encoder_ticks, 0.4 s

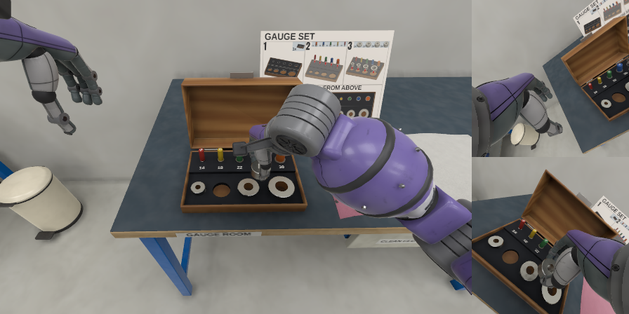R joints 77 29 -51 122 31 -100 51, 495 -51 932, 0 0 -100, 98 18 0, 36, tips 15 19 124, 21 69 125, 4 70 126, -12 63 122. L joints 134 71 -80 128 78 -87 57, 458 240 1103, 0 0 -100, -100 0 0, 61, tips 15 -9 125, 21 -84 125, 4 -85 125, -12 -85 122. Torso joints 407. Base. Head 0 46. Camera 176 1 1288, 70 0 -72, 0 -100 0
2919,2373,1472,3433,2405,916,2633,36,15,19,124,21,69,125,4,70,126,-12,63,122,3573,2852,1136,3502,2939,1062,2696,61,15,-9,125,21,-84,125,4,-85,125,-12,-85,122,407,0,0,2048,2048,2569

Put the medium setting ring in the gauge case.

2919,2374,1473,3433,2406,916,2632,21,17,44,118,20,54,121,5,60,123,-12,64,122,3573,2851,1135,3502,2938,1061,2697,61,15,-9,125,21,-84,125,4,-85,125,-12,-85,122,407,-24,47,2053,2048,2568
